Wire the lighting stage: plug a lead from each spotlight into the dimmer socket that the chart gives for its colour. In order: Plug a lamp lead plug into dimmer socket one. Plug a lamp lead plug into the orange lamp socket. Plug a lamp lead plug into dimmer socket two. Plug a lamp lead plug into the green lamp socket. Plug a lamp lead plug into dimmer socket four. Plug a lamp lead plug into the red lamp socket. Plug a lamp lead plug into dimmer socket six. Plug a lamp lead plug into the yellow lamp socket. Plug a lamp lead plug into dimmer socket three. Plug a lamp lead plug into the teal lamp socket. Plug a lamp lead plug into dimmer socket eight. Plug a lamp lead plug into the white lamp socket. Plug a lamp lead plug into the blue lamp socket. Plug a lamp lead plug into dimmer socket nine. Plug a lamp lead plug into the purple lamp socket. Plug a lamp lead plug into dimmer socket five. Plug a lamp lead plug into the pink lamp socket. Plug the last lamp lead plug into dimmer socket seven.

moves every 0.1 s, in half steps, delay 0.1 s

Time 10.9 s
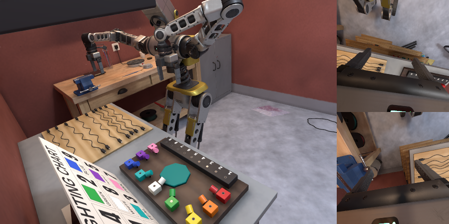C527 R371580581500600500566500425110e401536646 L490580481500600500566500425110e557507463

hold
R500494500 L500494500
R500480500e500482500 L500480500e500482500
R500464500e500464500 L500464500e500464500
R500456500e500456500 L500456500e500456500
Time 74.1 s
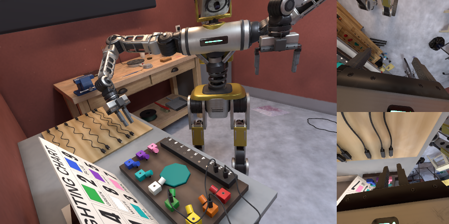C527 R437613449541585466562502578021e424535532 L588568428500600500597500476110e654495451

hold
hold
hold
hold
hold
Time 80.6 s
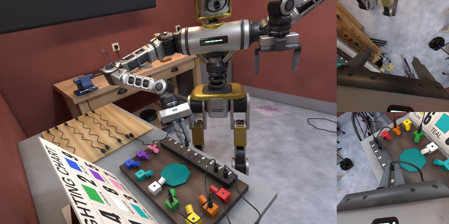C527 R500605388525571434406500465010e430558470 L588568428500600500597500476110e653495451

R533512465
R530520470
R522528478500502500500e522510474
R511528489e513508487
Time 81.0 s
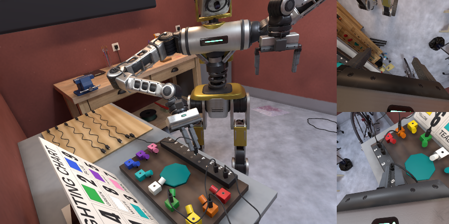C527 R507609380524572434406500466010e437561461 L588568428500600500597500476110e653495451

R504522496500500500500
R502522500
R500522500
R500520500
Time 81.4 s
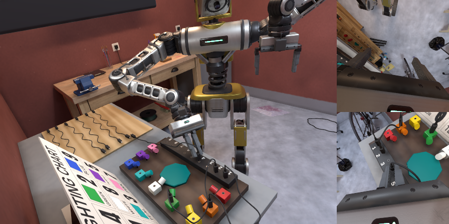C527 R507613380524571434406500466010e438563460 L588568428500600500597500476110e653495451

R500522502
R500526500
R500528500
hold
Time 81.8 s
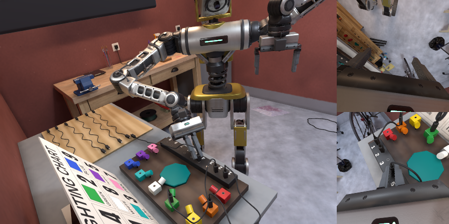C527 R507615380524570433406500466010e439564461 L588568428500600500597500476110e653495451

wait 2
R500508502
R500498502
R500496502
hold
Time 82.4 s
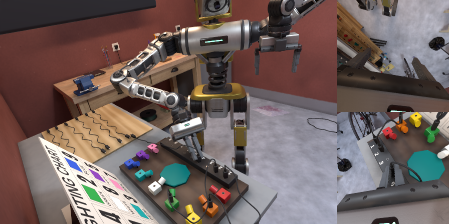C527 R508616380524571434406500466010e439565460 L588568427500600500597500476110e654495451

hold
hold
R500496502500500500511
hold
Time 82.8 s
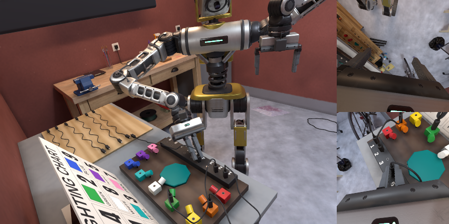C527 R508616380524572434406500466010e439565460 L588568427500600500597500476110e654495451

hold
hold
hold
R498494504
R495486508
